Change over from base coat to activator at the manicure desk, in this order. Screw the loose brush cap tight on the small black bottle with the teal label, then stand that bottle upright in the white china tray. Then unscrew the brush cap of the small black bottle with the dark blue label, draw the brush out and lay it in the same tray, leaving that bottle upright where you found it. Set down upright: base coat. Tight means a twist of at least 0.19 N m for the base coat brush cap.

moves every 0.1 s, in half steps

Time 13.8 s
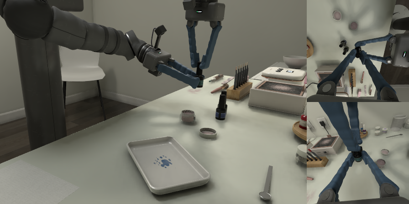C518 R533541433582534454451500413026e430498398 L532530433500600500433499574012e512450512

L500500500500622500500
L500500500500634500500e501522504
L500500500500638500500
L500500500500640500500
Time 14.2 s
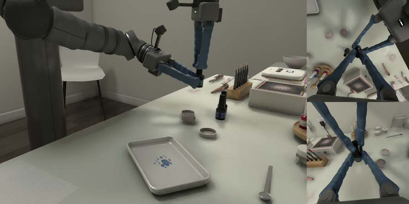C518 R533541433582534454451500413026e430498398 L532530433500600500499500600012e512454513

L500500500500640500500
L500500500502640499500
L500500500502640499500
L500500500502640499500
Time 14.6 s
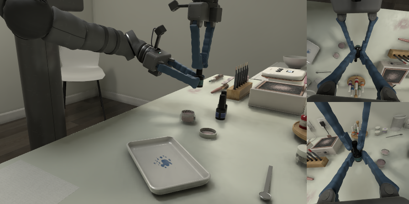C518 R533541433582534454451501413026e430498398 L532531433500600500572500570012e512459514

L500500500502640499500
L500500500502640499500
L500500500502640499500
L500500500502634499500
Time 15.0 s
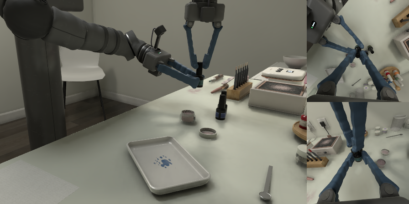C518 R533541433582534454451501413026e430498398 L532531433500600500600500496012e511463514

L501500502500610497500
L501500502500580497500
R500500500500500500500 L500500500502482499500
L500500500502458499500
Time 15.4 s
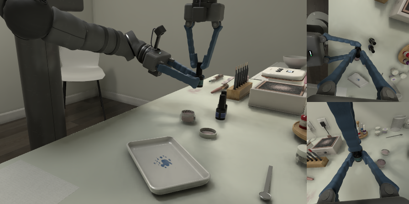C518 R533541433582534454451501413026e430498398 L532531433500600500588500452012e510466514

hold
hold
hold
L500500500500512500500
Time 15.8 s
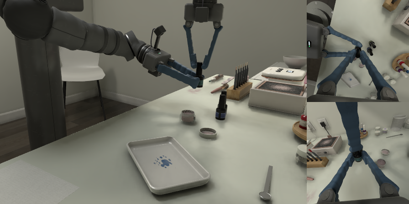C518 R533541433582534454451501413026e430498398 L532531433500600501595500468012e511465514

L500500500500524500500
L500500500500532500500
L500500500500532500500
L500500500500524500500
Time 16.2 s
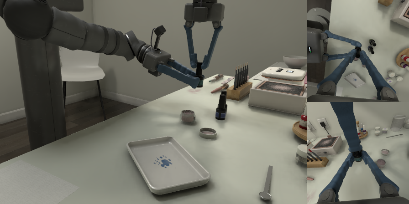C518 R533541433582534454451501413026e430498398 L532531433500600500589500454012e510466513

hold
hold
hold
hold
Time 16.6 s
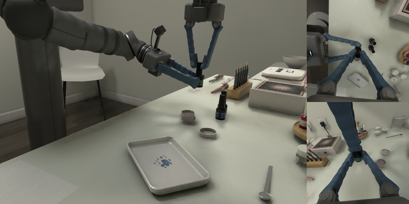C518 R533541433582534454451501413026e430498398 L532531433500600500586500449012e510466513

L500500500499516498500
L500500500499532498500
L500500500500544500500
L500500500500544500500
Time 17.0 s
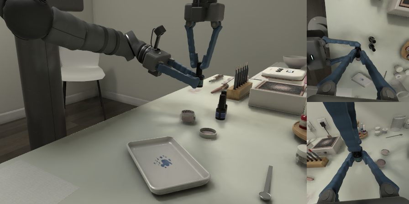C518 R533541433582534454451501413026e430498398 L532531433500600500578500438012e510467514

L500500500500532500500
hold
hold
hold
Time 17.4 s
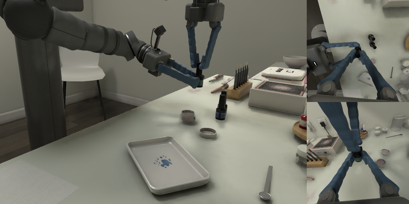C518 R533541433582534454451501413026e430498398 L532531433500600500569500428012e510467513

hold
L500500500500516500500
L500500500500532500500
L500500500500544500500
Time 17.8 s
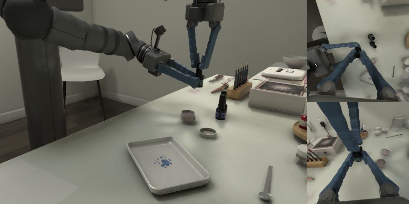C518 R533541433582534454451501413026e430498398 L532531433500600500563500423012e510468513

L500498500499544498500
L500500500499532498500
hold
L500500500
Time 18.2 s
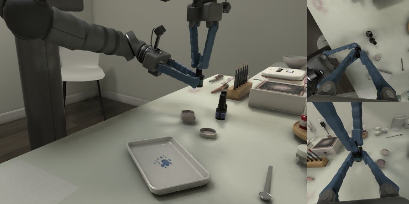C518 R533541433582534454451501413026e430498398 L532531433500600500547500412012e510469514

hold
hold
L500500500500516500500
L500500500500532500500
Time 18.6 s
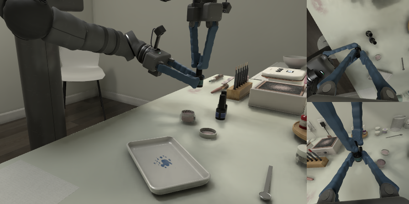C518 R533541433582534454451501413026e430498398 L532531433500600500545500411012e510469514

L500500500500544500500
L500498500500544500500
L500498500500532500500
hold
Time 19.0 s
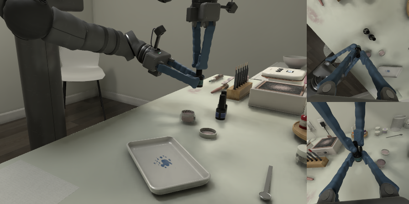C518 R533541433582534454451501413026e430498398 L532531433500600500522500403012e509470513

hold
hold
hold
L500500500499516498500
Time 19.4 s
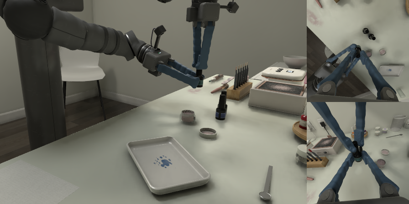C518 R533541433582534454451501413026e430498398 L532531433500600500520500402012e509470513

L500500500499530498500
L500500500500542500500
L500500500500544500500
L500500500500532500500
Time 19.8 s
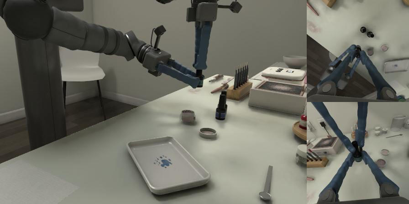C518 R533541433582534454451501413026e430498398 L532531433500600500500500400012e509471513

hold
hold
L500498500500502500500
hold
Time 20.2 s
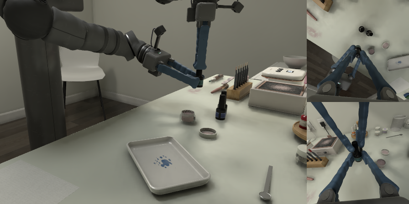C518 R533541433582534454451501413026e430498398 L532531433500600500493500400012e509471513

hold
L500500500500516500500
L500500500500532500500
L500500500500544500500
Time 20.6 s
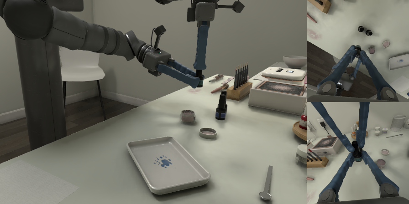C518 R533541433582534454451501413026e430498398 L532531433500600500485500401012e509471513

L500498500499544498500
L500498500499532498500
hold
L500500500500506500500
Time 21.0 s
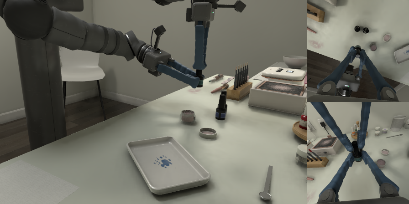C518 R533541433582534454451501413026e430498398 L532531433500600500465500406012e508472513

hold
hold
hold
L500498500500516500500
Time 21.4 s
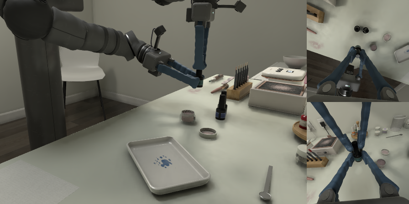C518 R533541433582534454451501413026e430498398 L532531433500600500465500406012e508472513

L500498500500530500500
L500498500500544500500
L500498500500544500500
L500500500500532500500
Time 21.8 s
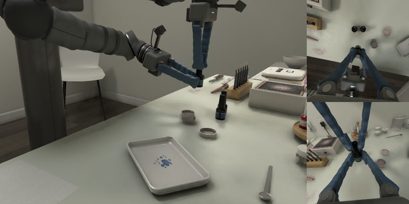C518 R533541433582534454451501413026e430498398 L532531433500600500447500415012e508473513

hold
hold
L500498500
hold
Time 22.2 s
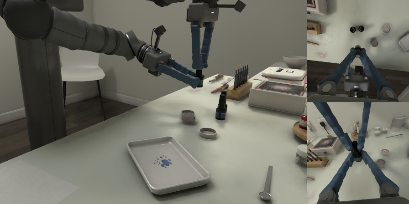C518 R533541433582534454451501413026e430498398 L532531433500600500441500419012e508473513

hold
L500498500500516500500
L500498500500532500500
L500498500500542500500
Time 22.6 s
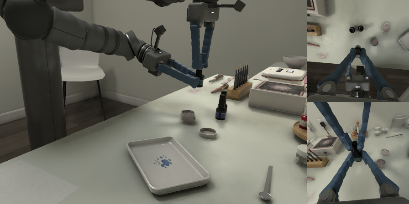C518 R533541433582534454451501413026e430498398 L532531433500600500435500424012e508474513

L500500500500544500500
L500500500500532500500
hold
L500498500
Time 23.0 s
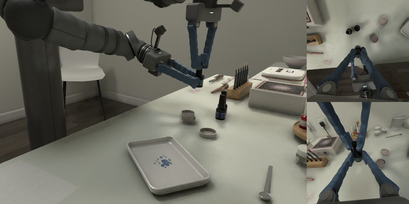C518 R533541433582534454450501413026e430499399 L532531433500600500422500437012e507474512

hold
hold
L500498500500502500514
L500498500497504497500
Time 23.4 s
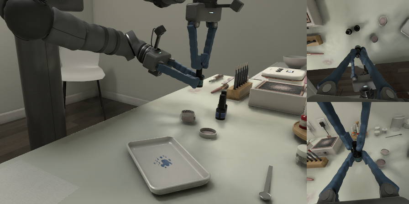C518 R533541433582534454450501413026e430499399 L532531433500600500422500438012e507474512

L502498499484514488500
L502500499465526475500
L500500500450536470500
L500500500443540468500
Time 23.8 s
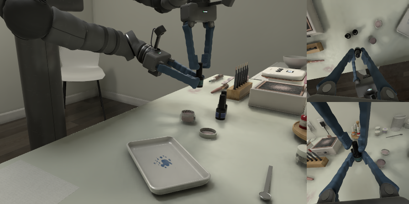C518 R533541433582534454451501413026e430498398 L532531433510598484415500447026e509481524

L499496498440540470500
L500496497438540472500
L500496497436540476500
L502496499438538480474
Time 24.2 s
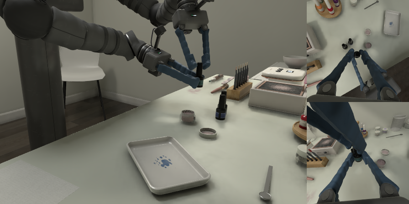C518 R533541433582534454451501413026e430498398 L532530432517584448405500469026e505495546

L501496502454526487500
hold
hold
hold
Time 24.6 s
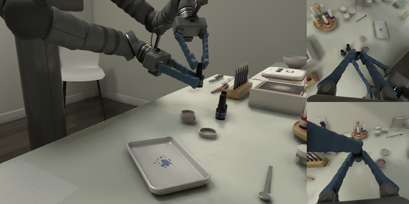C518 R533541433582534454451501413026e430498398 L532530432515571431402501480014e500500556

hold
hold
hold
R500500500500500500520
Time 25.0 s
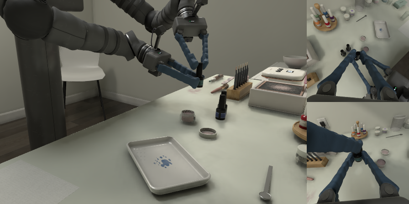C518 R533541433582534454451501413026e430498398 L532530432515571431402500480013e500500556

hold
hold
hold
hold
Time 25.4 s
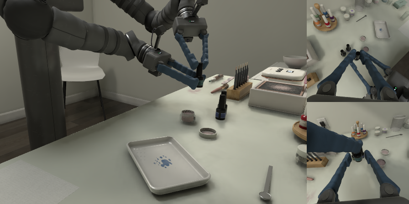C518 R533541433582534454451501413046e430498398 L532530432515571431402500480012e500500556

hold
R491500505
R475500514
R453500525 L497500487
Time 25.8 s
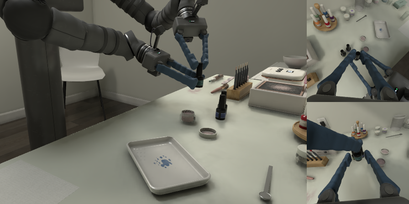C518 R532541433582534454451501413046e429499398 L532530432515571431402500480012e500500556

R434500537e472530501 L491500468
R429500538 L483502438500498500500
R437500534 L475504410
R456500525 L465504384500496500500
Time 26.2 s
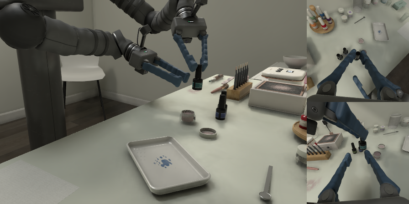C518 R521541439582534454451501413046e425505399 L530530424515571431402500479012e500501548

R475500514 L461506367
L457506357500496500500e475504362
L459508353499496498500e466500357
L458510351499494498500
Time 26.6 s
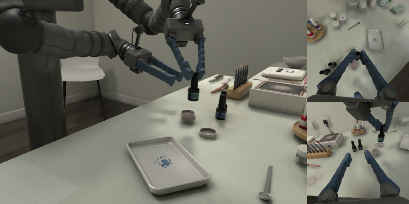C518 R518541441582534454451501413046e423507399 L523531401516571431403500477012e497502526

L456512352
L456514352499494498500
L456514352
R500500500500498500500 L459518358499496498500
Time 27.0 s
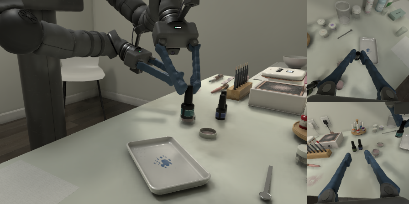C518 R518541441582534454451501413046e423507399 L516534376518571432403500475012e489497502

L460528373500496500500
L471538403e443446398
L484546445e459466438
L497542479499498498500e479486473
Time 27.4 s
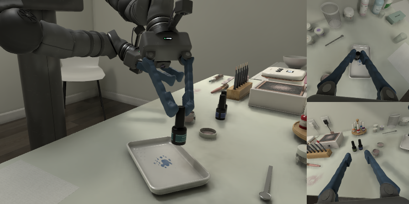C518 R517541441582534455452501413046e423507399 L511539358519571432404500473012e479488484

L502528496
hold
hold
hold
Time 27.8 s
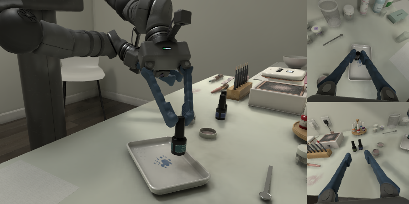C518 R518541441582534455452501412046e423507399 L511543358519571432404500473012e478488483

hold
L500514500
L500526500e498494494
L499536498e493494492
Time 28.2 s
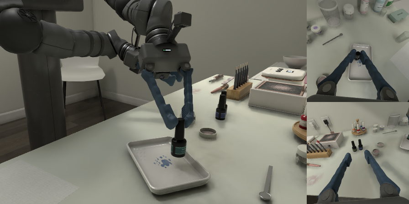C518 R518541441582534455452501412046e423507399 L511545358519571432404500473012e478488482

L499534498
L500524500
L500514500500500500517
L500504500
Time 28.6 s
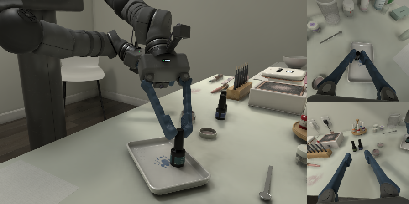C518 R518541441582534455452500412046e423507399 L511549357519571432404500473012e476487481

hold
hold
hold
hold
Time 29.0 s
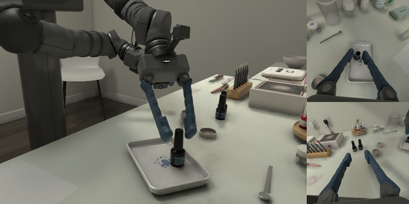C518 R518541441582534455452501412046e423507399 L511549357519571432404500473030e476487481

L500498500
L500480500
L504460505
L517446525507496502500
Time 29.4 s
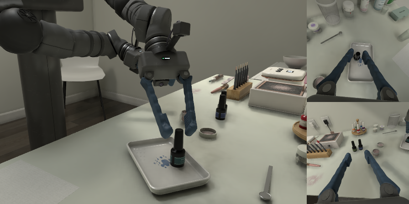C518 R518541441582534455452501412046e423507399 L511547357519571432404500473030e478487482

L532448555515494505500
L552468587526490509500
L566486612532488512500
L575500626536488514500
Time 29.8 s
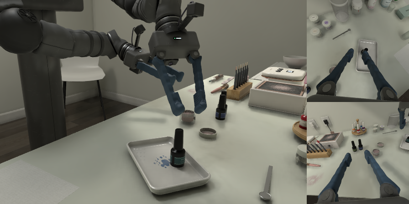C518 R518541441582534455452501412046e423506399 L518540369520579442405500468030e486486489

L579506633536488514500
L579508636537488515500
L579508636537486515500
L577506634539486517500
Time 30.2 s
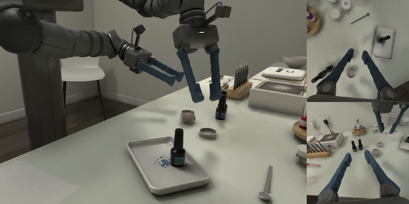C518 R518541441582534455452501412046e423506399 L531541391517590460408500461030e495483497

R500500497 L576508633539486517500
R498500486 L570506622534488518500
R495500470498502501500 L562506611530490516500
R494498460e491486468 L547504587523492512500
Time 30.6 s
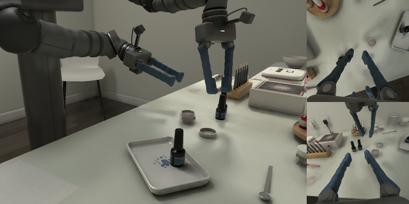C518 R517541439582534454451500413046e422506397 L543542412510597479411499455030e499479500

R494498460 L535502562518494508500
R498498473 L520502538
hold
hold
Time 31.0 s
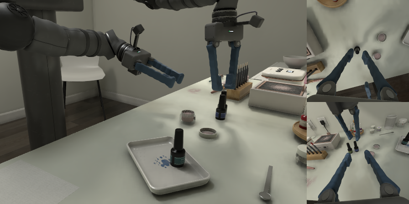C518 R517541434582534454451500413046e421504393 L547543420506599487412499452030e500477501

hold
hold
L499516498502498499496
L500534497
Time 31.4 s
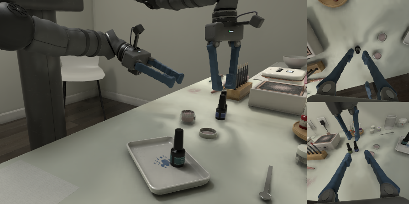C518 R517541434582534454451500413046e421504393 L548543421507599487412500452030e500477500

L499546498
L502546499
L499532498
hold
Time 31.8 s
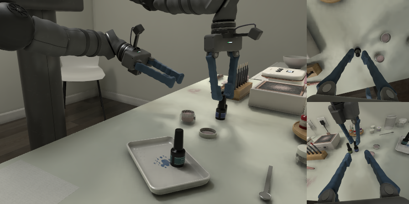C518 R517541434582534454451500413046e421504393 L547550420507599488413500451026e498478498

hold
L501502502500500500474
hold
hold
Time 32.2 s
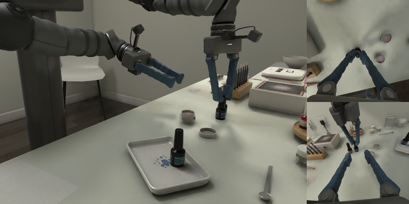C518 R517541434582534454451500413046e421504393 L547551420507599488413500452014e498479498

L500500500
L500496500
L500478500
R502500499 L500456500
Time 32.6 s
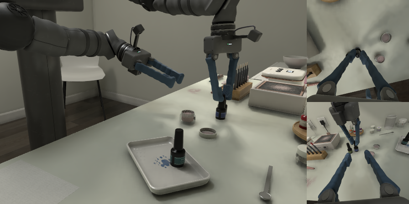C518 R517541434582534454451500413046e421504393 L547550420507599488413500452014e498479498

R515500490 L500424500
R533500480 L497404500e524464516
R553500470 L479406503
R565500465e530462492 L460422506
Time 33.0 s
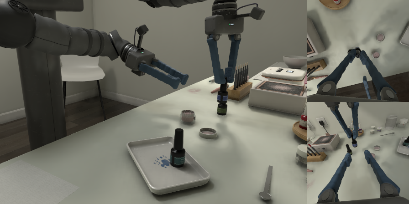C518 R521541431582534454451500413046e423502393 L547536420508599488413501451014e502474502

R562500465e529462493 L446454508
R550500469 L446478508
R530500482501498502500 L461494507
hold
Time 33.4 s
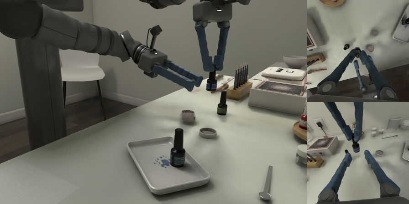C518 R530541426582534454451500413046e427497393 L538530422508599488413501451014e504476507

hold
hold
hold
hold
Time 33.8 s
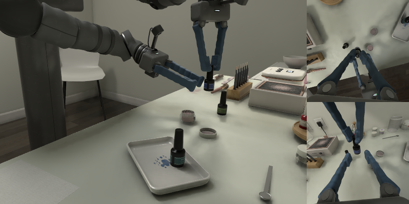C518 R530541426582535454452500413046e427497392 L537530422507599488413500452014e504476507

R516500491
R534498484
R544498477
R543496479500500500460e521480506
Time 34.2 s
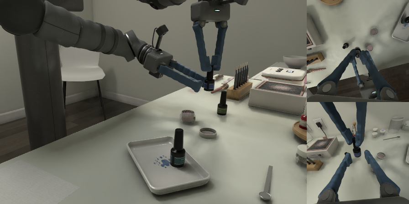C518 R535541424582534454451500413046e429495393 L538530422507599488413500452014e504476507

R529498485500500500460e517484504
R516498494500500500460e510490502
R506500498e504496502
hold
